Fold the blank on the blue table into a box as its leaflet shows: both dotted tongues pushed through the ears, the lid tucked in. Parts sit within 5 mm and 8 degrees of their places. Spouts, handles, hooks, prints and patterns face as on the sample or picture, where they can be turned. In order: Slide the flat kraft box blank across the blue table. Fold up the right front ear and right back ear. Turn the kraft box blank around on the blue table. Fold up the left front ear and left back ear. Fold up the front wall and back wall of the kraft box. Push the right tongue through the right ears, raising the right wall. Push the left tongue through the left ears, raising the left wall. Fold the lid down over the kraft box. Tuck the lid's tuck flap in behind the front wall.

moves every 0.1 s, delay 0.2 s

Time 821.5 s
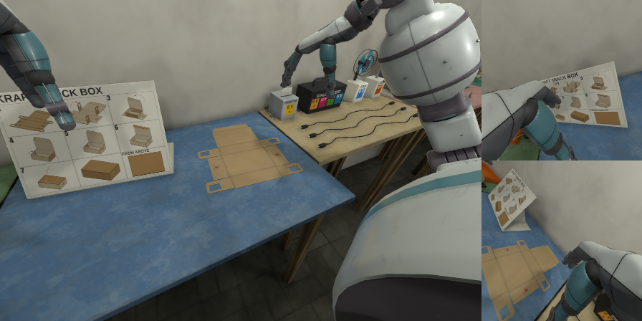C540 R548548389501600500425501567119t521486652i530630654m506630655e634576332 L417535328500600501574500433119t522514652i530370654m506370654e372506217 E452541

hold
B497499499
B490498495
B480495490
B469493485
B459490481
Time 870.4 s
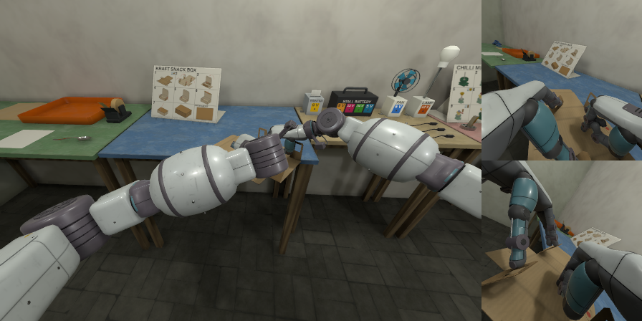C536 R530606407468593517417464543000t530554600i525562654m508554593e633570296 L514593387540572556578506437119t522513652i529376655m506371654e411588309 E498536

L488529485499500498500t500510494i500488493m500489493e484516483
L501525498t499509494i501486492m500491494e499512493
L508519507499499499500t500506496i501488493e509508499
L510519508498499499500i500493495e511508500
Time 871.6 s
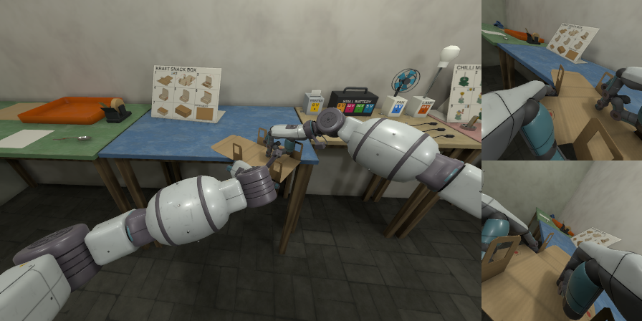C536 R530607407468593517417464543000t530554600i525562654m508554593e632570296 L514615385545571555579497439119t522529643i529355644m506354645e407601299 E498536

hold
Li503501500
L500499501
R498505500 L499494502503501498500m499501501
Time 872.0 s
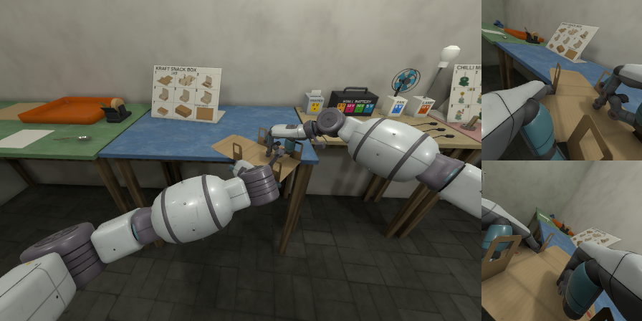C536 R530607407469593517417464543000t530554600i525563654m508554593e633570296 L515616387545570555579497439119t522529643i528354644m506354644e409601300 E498536

R498506500499500499500i499505501 L498488503506501495500i503501501
R497506499499501495500 L497485503508500493500
R497506499500501491500 L498484502510500493500t500498501i502500501m500502501
R496507499500500489500 L498486502510500493500t501494504i501503503m500505504e490503494
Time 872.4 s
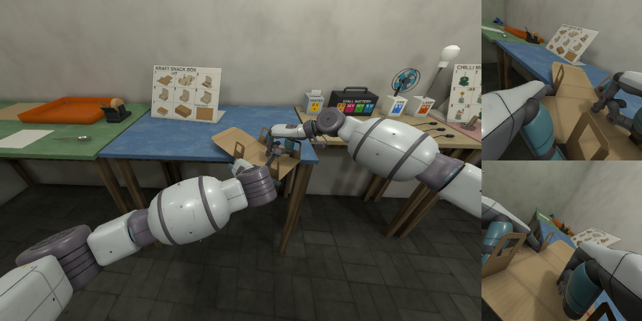C536 R530606407469594517417465543000t530554600i525563655m508554593e632570296 L515613387548565558579496439119t521529643i529356644m505355645e407602299 E498536

R496508499499500489500 L498488501510500493500i501505504e490502494
R496509499499500488500 L499489502509500495500i502506504m500505503e493503494
R497509499499500489500 L499490502507500496500i502503501m500506503e496503495
R498510499499500492500 L500491502504500498500t503497501m500506503
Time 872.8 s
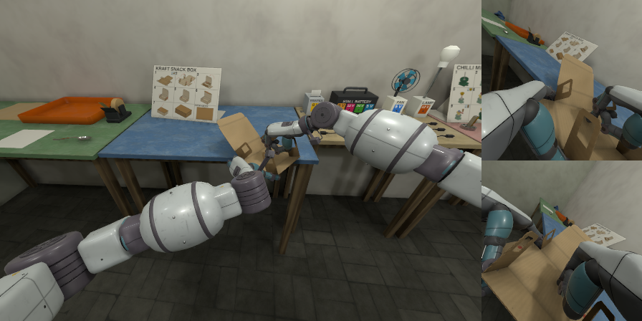C536 R530605407482597518414475544000t530554600i525564655m508554593e632565299 L514607388554551567579496439119t519526645i527358646m505359649e404604296 E498536

L501493502t503500500
Ri499504501 L501494501t503503498i503500500m500504503
L501494501500500501500m500504503
Ri499503500 L501495501i502500500m500505502
